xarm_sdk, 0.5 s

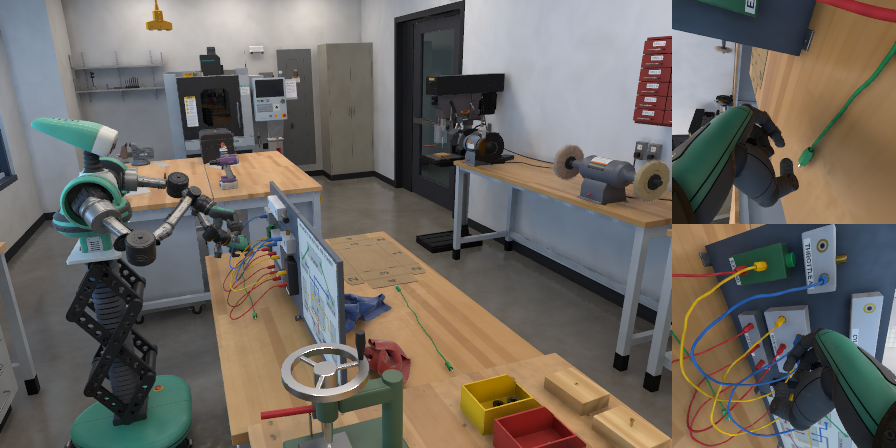R 491 -255 241, 17 -59 -79, 96 26 1, 7, tips 18 31 107, 18 63 108, 6 44 74, -10 40 66, -21 39 60. L 546 53 42, 13 58 -80, -99 15 -6, 7, tips 18 -31 106, 18 -63 108, 7 -43 74, -10 -40 66, -21 -39 60. Base. Camera 363 -2058 854, 27 91 -31, 95 -30 -4
right.set_servo_cartesian([491.1, -255.3, 240.8, 179.6, 38.1, 105.0])
right.set_gripper_position(62)
right.move_thumb(17.6, 31.2, 106.9)
right.move_index(18.0, 62.7, 107.9)
right.move_middle(6.3, 43.8, 74.3)
right.move_ring(-9.6, 40.3, 65.5)
right.move_little(-21.4, 39.0, 59.8)
left.set_servo_cartesian([546.4, 52.6, 42.1, -175.9, 36.6, -96.1])
left.set_gripper_position(63)
left.move_thumb(17.7, -30.8, 106.4)
left.move_index(18.1, -62.6, 107.9)
left.move_middle(6.6, -43.4, 74.2)
left.move_ring(-9.9, -39.8, 66.4)
left.move_little(-21.5, -39.1, 59.7)
base.move(0.0, 0.0, 0.0)

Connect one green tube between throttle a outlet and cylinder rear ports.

right.set_servo_cartesian([490.4, -254.5, 235.3, 179.8, 38.1, 105.2])
right.set_gripper_position(65)
right.move_thumb(17.5, 30.6, 106.9)
right.move_index(18.0, 62.4, 107.9)
right.move_middle(6.1, 43.2, 74.3)
right.move_ring(-9.6, 40.4, 65.7)
right.move_little(-21.2, 39.0, 59.8)
left.set_servo_cartesian([546.2, 53.4, 36.3, -175.9, 36.6, -94.9])
left.set_gripper_position(62)
left.move_thumb(18.0, -30.5, 106.9)
left.move_index(18.1, -62.4, 107.9)
left.move_middle(6.6, -43.4, 74.4)
left.move_ring(-9.9, -39.8, 66.6)
left.move_little(-21.0, -39.0, 59.0)
base.move(-0.1, 0.0, 0.0)
